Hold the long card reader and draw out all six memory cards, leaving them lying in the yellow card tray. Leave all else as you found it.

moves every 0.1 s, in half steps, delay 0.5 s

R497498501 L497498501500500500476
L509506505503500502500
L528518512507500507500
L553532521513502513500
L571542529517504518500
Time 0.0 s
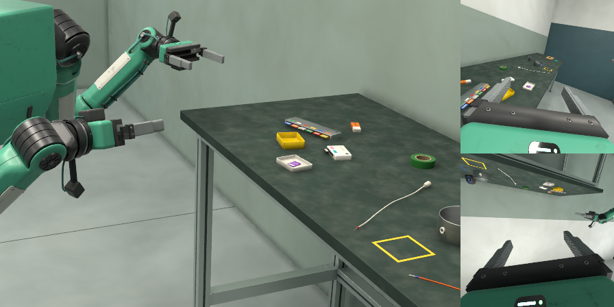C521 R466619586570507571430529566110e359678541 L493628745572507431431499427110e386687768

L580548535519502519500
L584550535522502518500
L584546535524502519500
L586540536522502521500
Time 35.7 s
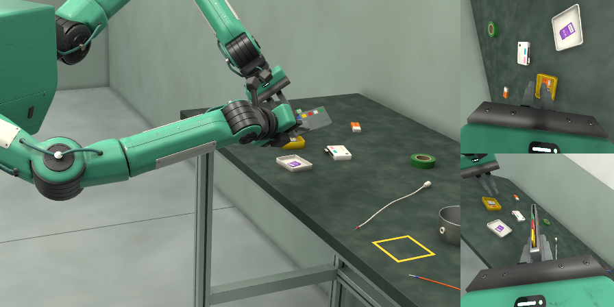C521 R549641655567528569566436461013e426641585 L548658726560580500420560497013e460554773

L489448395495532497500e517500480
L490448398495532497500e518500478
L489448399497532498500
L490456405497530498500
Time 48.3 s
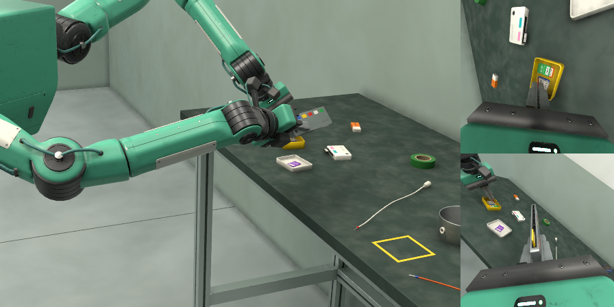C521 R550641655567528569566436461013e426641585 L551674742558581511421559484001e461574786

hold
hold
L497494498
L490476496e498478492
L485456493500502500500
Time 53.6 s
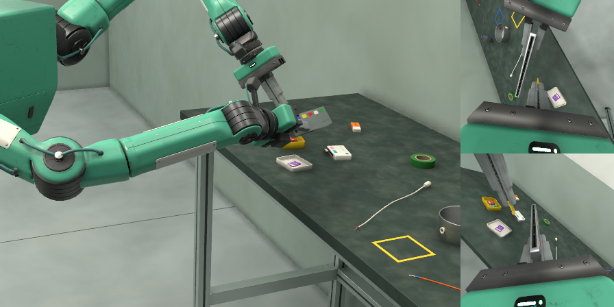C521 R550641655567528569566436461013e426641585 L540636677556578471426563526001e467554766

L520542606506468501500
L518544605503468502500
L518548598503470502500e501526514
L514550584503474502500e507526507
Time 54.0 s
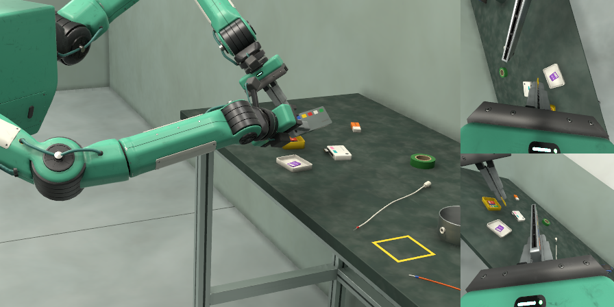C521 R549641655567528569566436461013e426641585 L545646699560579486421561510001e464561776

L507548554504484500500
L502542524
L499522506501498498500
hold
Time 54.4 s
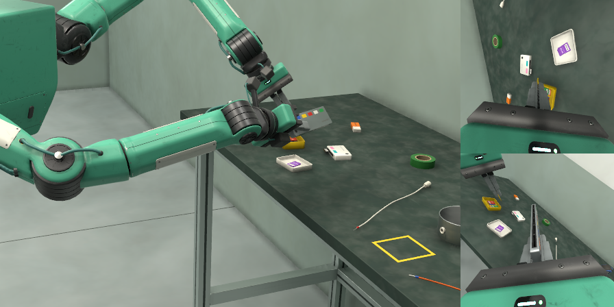C521 R549641655567528569566436461013e426641585 L549656721559580502420559494001e461567782

L496496500
hold
hold
L497508501
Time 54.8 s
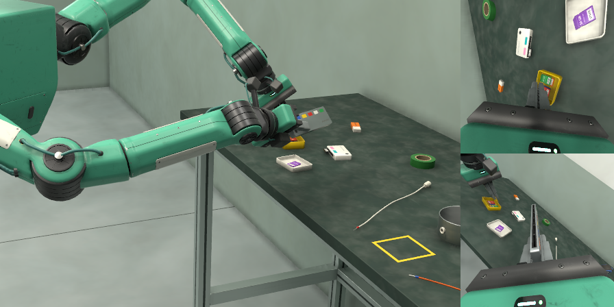C521 R550641655567528569566436461013e426641585 L552667734558581511420559485001e463573783

L500520500
L500526500
L499522502
L497510501500500500500
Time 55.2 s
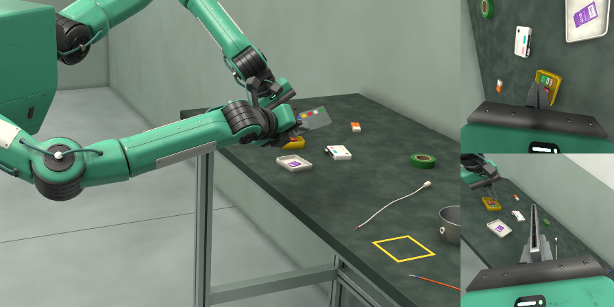C521 R549641655567528569566436461013e426641584 L552668734558581511421559485001e463574784

hold
hold
hold
R496496500495500492500 L497496501500500500512
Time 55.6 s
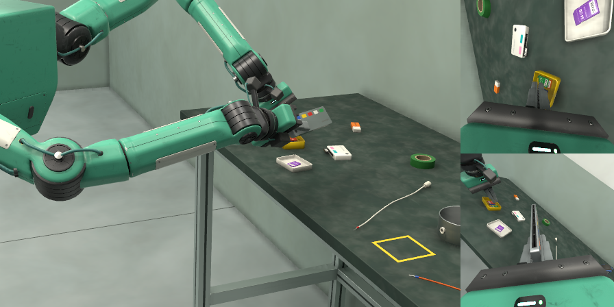C521 R549641655567528568566436461013e426641585 L552672734558581511421559485001e464578784

R496494500491500485500 L496494500
R497494498486498477500 L491476499
R497494498482498472500 L486456496
R497492498478498470500 L485446482496508502500e487452490
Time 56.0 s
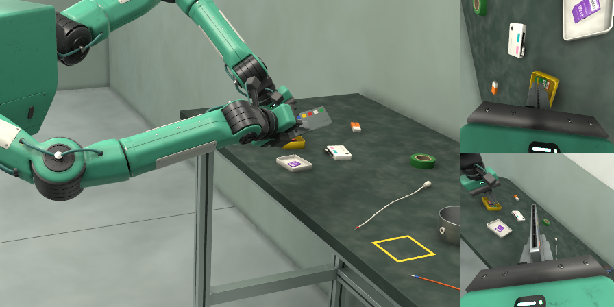C521 R549641655567528569566436461013e426641584 L552674734558581511421559485001e465579784

R497492498479498469500 L486446466490516508500
R498492499479498469500 L493452451485522512500
R498494499479498469500 L495460443484526514500
R497494501479498469500 L497466440483528516500
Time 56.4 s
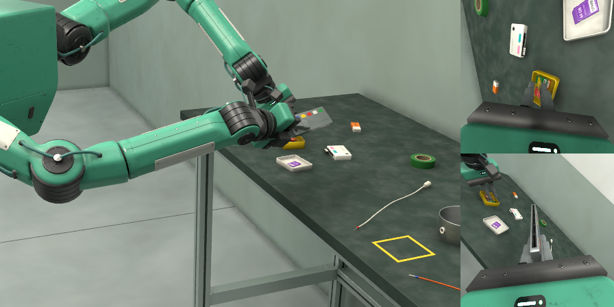C521 R550641655570525567558426468013e425642584 L552671734558581511421559485013e464578784

R497494498479498469500 L495466439482530515500
R496492500479500469500 L495464439482530515500
R496492500479500469500 L495462439482530515500
R496492500479498469500 L495464439482530515500
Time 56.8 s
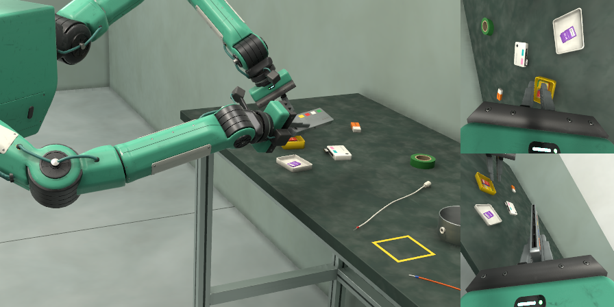C521 R550640655574520564540410482013e424644583 L550661726553585498415553490013e461568782

R496492500479498469500 L495466439482530515500
R496492500480498471500 L498466438482530515500
R496492500482498472500 L499464436483530513500
R496494500486498477500 L499464436484528514500
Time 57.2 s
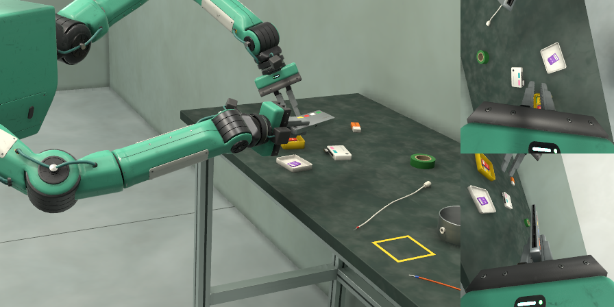C521 R550639654577514563521402495013e423647583 L550655714542588480410544501013e462571783

R496494500491500485500 L499464436483528516500
R496494500495500492500 L500464434482530515500
L502464436482530515500
L502464436482530515500
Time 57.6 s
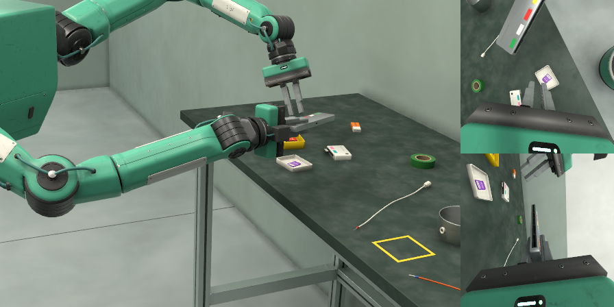C521 R550638655578507562500401511013e422650584 L550648701526588461408535516013e466578783

L502464436482528515500
L502466436482528515500
L502468440483526513500
L499474455487520511500
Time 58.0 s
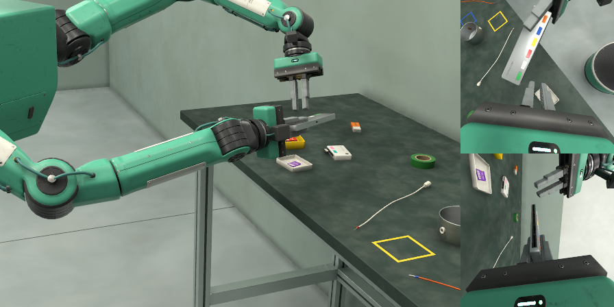C521 R550638655578503563488403519013e421652586 L551640686504584445410527534013e474577774

L499480471491514506500
L498488487
hold
hold
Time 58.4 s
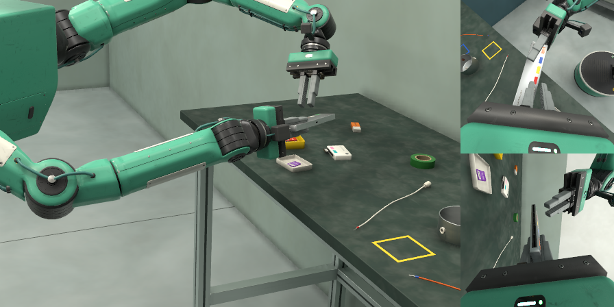C521 R550638655578503563488403519013e421652586 L552633673483575436416522549013e484576761

L496498500500500500500
hold
hold
hold
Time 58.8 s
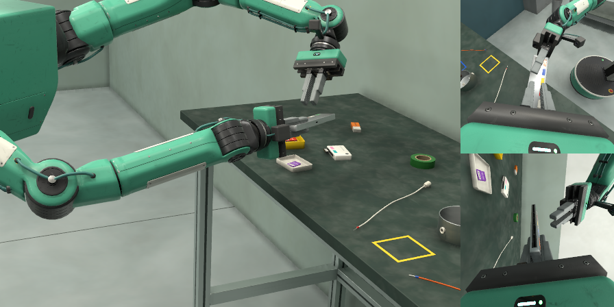C521 R550638655578503563488403519013e421652586 L553630667474571434420522555013e488576753

hold
hold
R493494500
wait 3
L497496501500500500540
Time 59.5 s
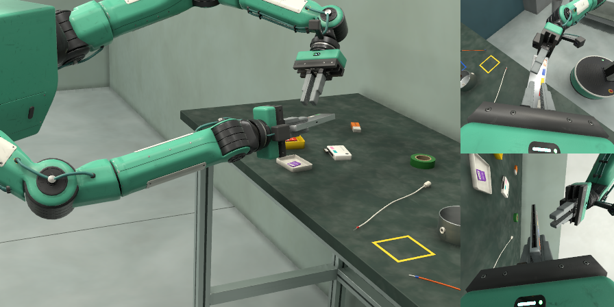C521 R550638655578503563488403519013e421652586 L553631667474571434420522555013e488577753

R495496501 L497496501500500500540
L497496498500500500540
L497498498500500500529
L496498500
hold
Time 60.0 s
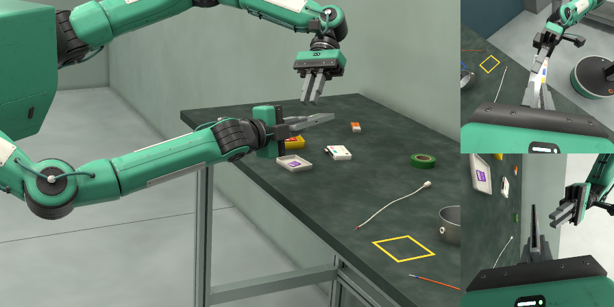C521 R550638655578503563488403519013e421652586 L553631668474571434420522555013e488577753

L497502498
L498512496
L499522495500502500500
L500526496
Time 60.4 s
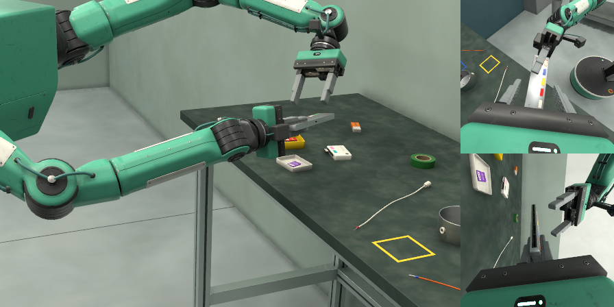C521 R550638655578503563488403519013e421652586 L553630667474571434420522555069e488577753

L500524496e510502480
L499522495e508496479
L499520495
L499518497
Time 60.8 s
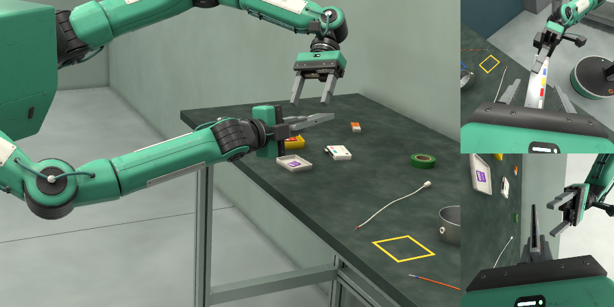C521 R550638655578503563488403519013e421652586 L553632667474571434420522555069e489577752

L499514497
hold
hold
hold
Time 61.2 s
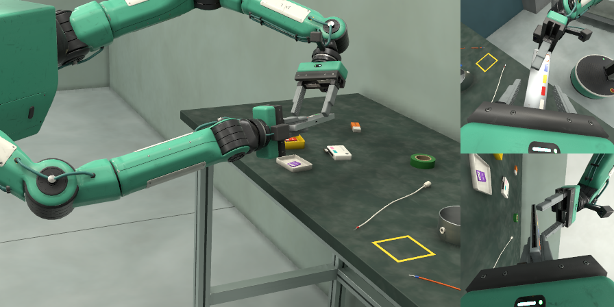C521 R550638655578503563488403519013e421652586 L554638666473571434420522556069e490577750

hold
L496498500501500498460
L496498500501500498460
L496496500500500500460
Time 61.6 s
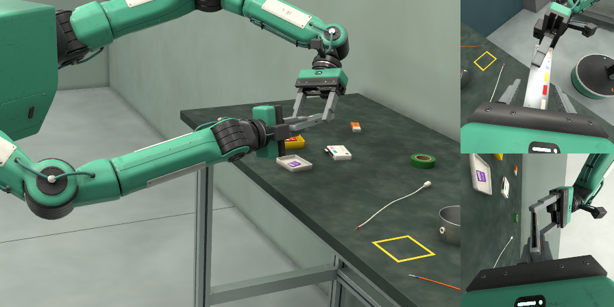C521 R550638655578503563488403519013e421652586 L554641666473571435420522556069e491578749

L498496499500500500490
L498496499500500500490
L498496499500500500490
hold
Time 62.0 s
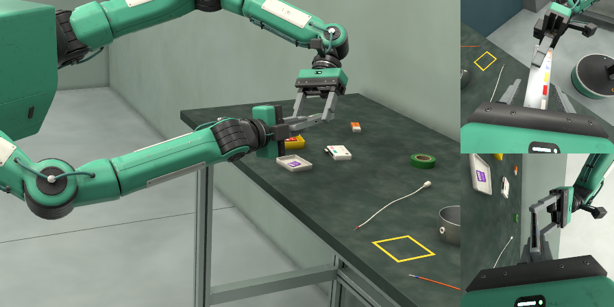C521 R550638655578503563488403519013e421652586 L554641666473571435420522556068e491578749

hold
hold
hold
R493496500501498498533
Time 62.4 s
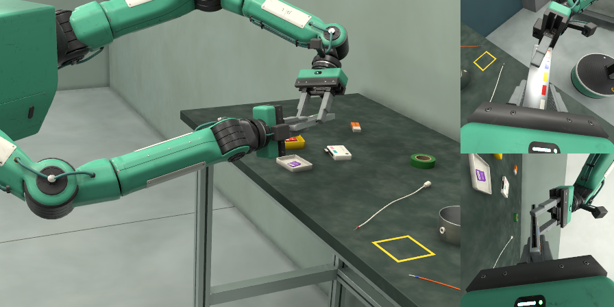C521 R550638655578503562488403519013e421652586 L554641666473571435420521557046e491578749

hold
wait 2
L496496500
hold
R488494493
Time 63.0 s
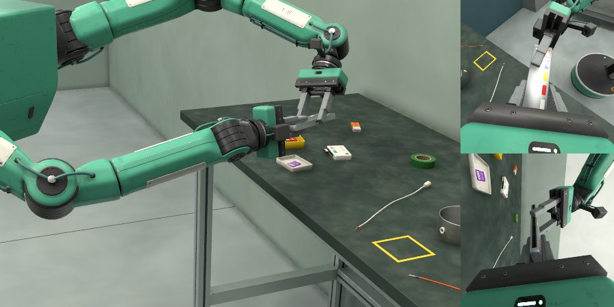C521 R550638655578502563488403519016e421652586 L554641666473571435420521557046e491578749

R472494481
R451496461 L504498509e505500489
R433496449 L520498529e506498483
R423490441e453524420 L532502555500494500500e503506495
R421482442e450524425 L534508579499486502500
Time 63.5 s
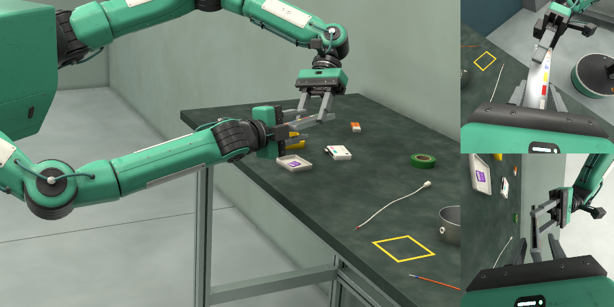C521 R550638655578502563487403518046e421653586 L554641666473571435420521556046e491578749

R423472446e451520435 L527514594500476504500
R427462451 L514516595501468505500
R440462456 L506518590503464507500
R456474468 L501518590503462507500
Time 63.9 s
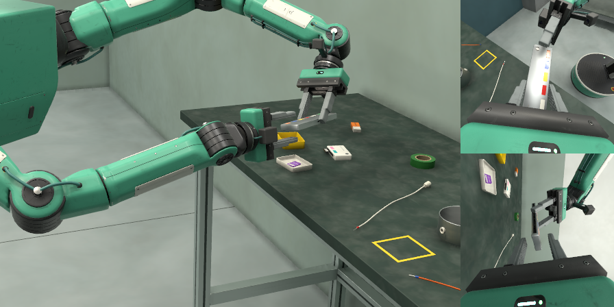C521 R541638648578502563487403519046e416656574 L556641668473571435420521556046e491578748

R474482482 L501518590503462507500
L503520591503462507500
L503520591500462507500
L503518591500462507500
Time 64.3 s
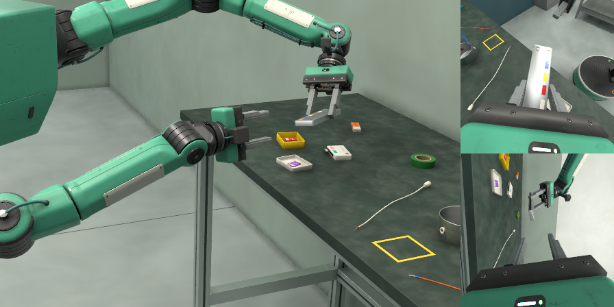C521 R526633636578502563487403519046e405660559 L562645687482570431412519543046e488580757

L502518593503462507500
L504516594503462507500
L502516593503464507500
R497498498 L502518593503464507500e455592550
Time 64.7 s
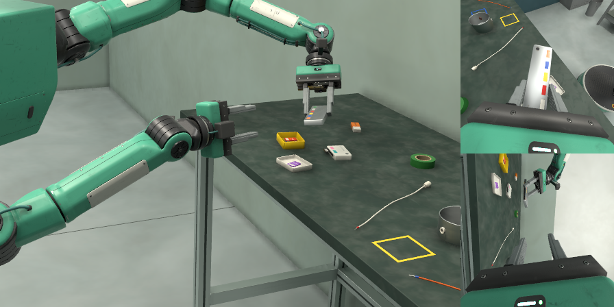C521 R520629631578502563487403519046e401661554 L563649706498571430402514517046e479584772

L502518593501462505500e449636546
L500520596501462505500e453632530
L500518596503462507500e463594515
L500518596502462508500e469560509
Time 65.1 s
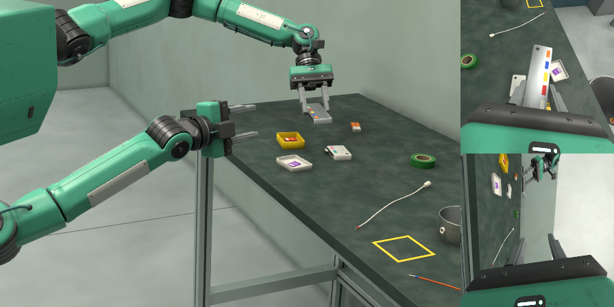C521 R520629631578502563487403518046e401661554 L565654726514572432401509489046e469591784

L499520593503462507500e473538509
L498530592503464507500
L500540573502472504500
L500554542501482503500
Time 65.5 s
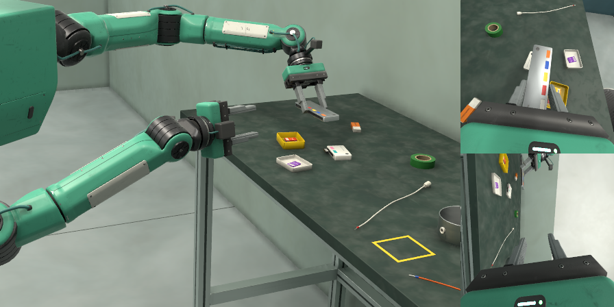C521 R520629631578502563487403519046e401661554 L566658743527574438406505466046e458616793

L498558515
L497548505
L496532500
L496518500
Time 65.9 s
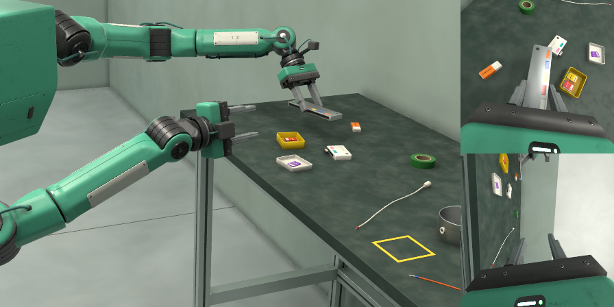C521 R520630631578502563487403518046e401661554 L567664763538576448419501441046e451627795

L496508500
hold
hold
hold
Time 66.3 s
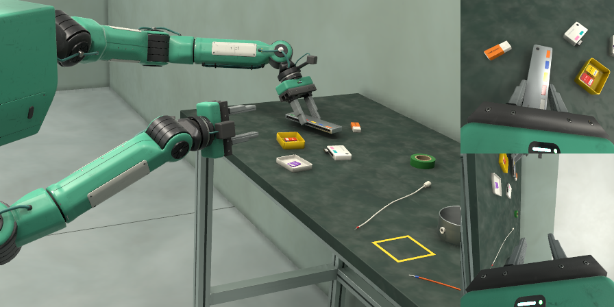C521 R521629631578502563487403518046e401661554 L567677771542577453426499433046e450630795

hold
hold
R500498500
hold
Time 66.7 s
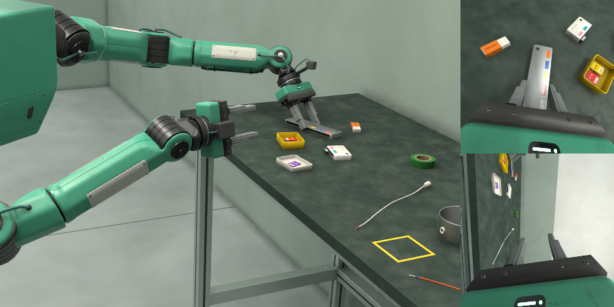C521 R520629631578502563487403518046e401661554 L567680771542577453426500433046e450631795

hold
hold
L496500500500500500534
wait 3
L498488499
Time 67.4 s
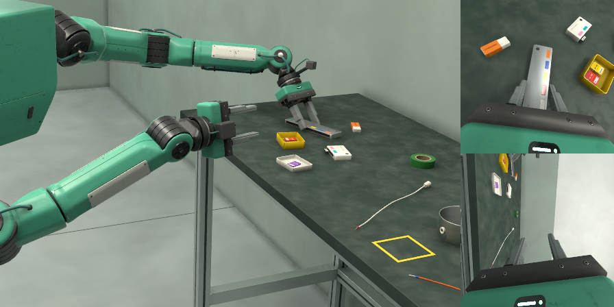C521 R521629631578502563487403518046e401661554 L567680771542577453426500433046e450631795

L497466498
L486436496
L466416494
L451410491
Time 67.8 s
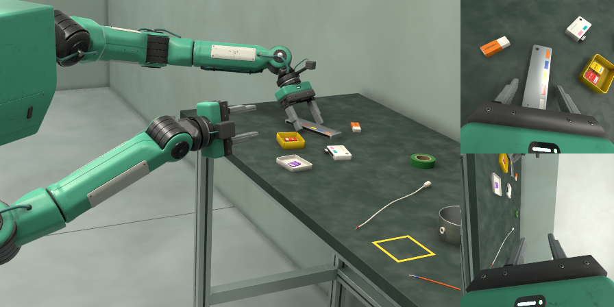C521 R521629631578502563487403518046e401661554 L567680771543577453426500433079e450631795

L442408491
L444420492
L458440493
L474464493
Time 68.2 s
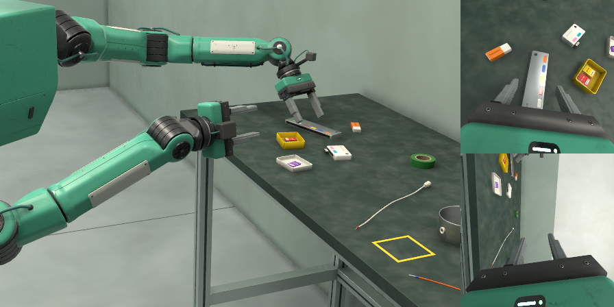C521 R521629631578502563487403518046e401661554 L566671771543577453426500433080e449630796

L488484497
hold
hold
hold
